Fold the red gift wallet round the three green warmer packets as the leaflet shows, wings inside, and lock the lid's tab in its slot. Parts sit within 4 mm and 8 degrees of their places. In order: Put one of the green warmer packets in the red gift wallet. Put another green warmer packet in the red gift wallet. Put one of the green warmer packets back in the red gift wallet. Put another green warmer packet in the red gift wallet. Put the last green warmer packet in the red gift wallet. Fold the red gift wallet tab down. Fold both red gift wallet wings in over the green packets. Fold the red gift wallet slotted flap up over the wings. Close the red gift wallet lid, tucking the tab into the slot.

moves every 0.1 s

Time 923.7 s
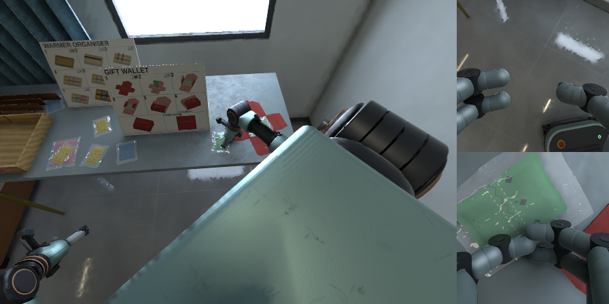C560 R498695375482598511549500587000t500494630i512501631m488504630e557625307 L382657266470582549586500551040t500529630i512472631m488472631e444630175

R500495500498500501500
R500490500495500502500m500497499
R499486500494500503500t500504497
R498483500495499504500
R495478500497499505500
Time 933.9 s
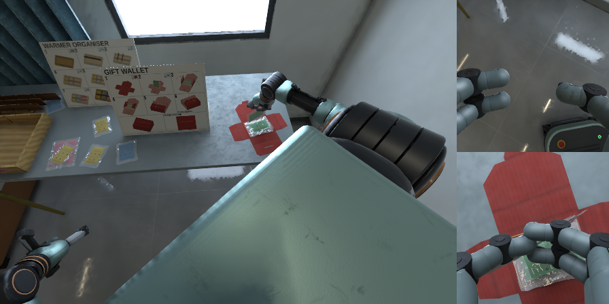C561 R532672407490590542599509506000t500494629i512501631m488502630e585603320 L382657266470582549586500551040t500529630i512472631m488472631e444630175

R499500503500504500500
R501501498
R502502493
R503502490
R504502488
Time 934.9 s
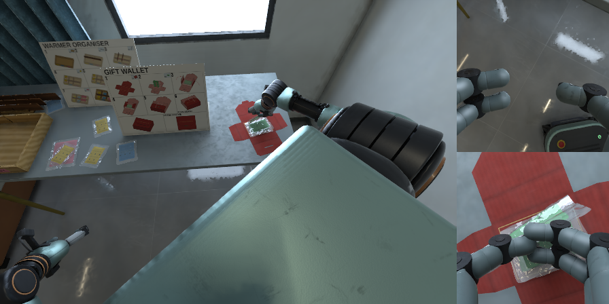C561 R534675401491590542600509502000t500494629i512501631m488502630e588602317 L382657266470582549586500551040t500529630i512472631m488472631e444630175

hold
hold
hold
hold
hold
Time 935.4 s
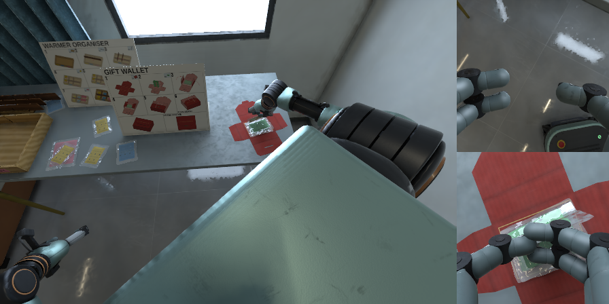C561 R534675401491590542600509502000t500494629i512501631m488502630e588602317 L382657266470582549586500551040t500529630i512472631m488472631e444630175

hold
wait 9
R500493503500501500500
R499487507500502500500
R497486511500502500500
R496488513501502500500
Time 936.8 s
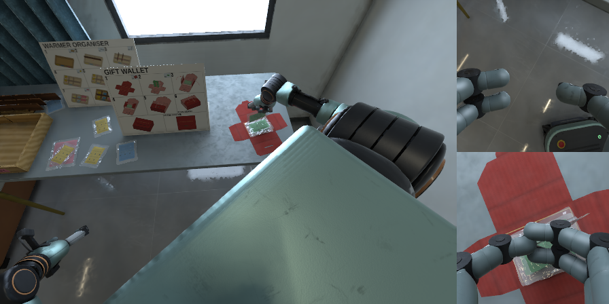C561 R533671405492590542600509500000t500494629i512501631m488502630e587601320 L382657266470582549586500551040t500529630i512472631m488472631e444630175

R496491512
R497493510
R497495506
hold
hold
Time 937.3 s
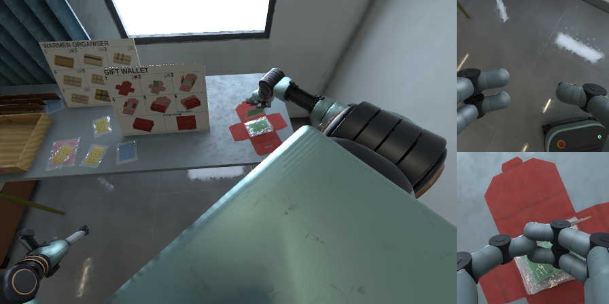C561 R532669409492590543600509499000t500494629i512501631m488502630e584603321 L382657266470582549586500551040t500529630i512472631m488472631e444630175

hold
hold
hold
hold
hold
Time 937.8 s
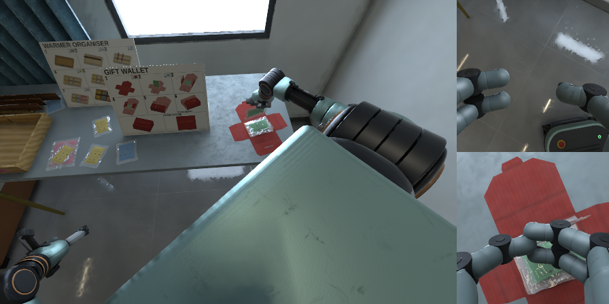C561 R532669409492590543600509499000t500494629i512501631m488502630e584603321 L382657266470582549586500551040t500529630i512472631m488472631e444630175

hold
R500501502500503500500
R499503504500506500500
R498505504500506500500
R498506502500505500500
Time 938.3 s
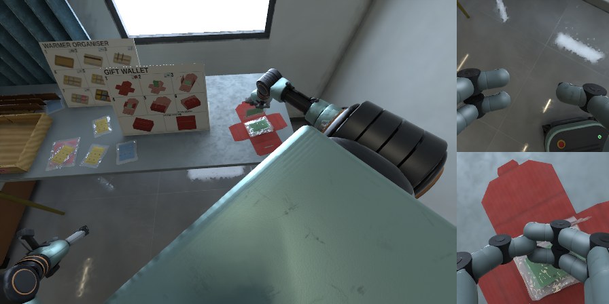C561 R531671410495590543599509492000t500494629i512501631m488502630e580606321 L382657266470582549586500551040t500529630i512472631m488472631e444630175

R500506497
R502505493
R504503491
R504501490
R504501488
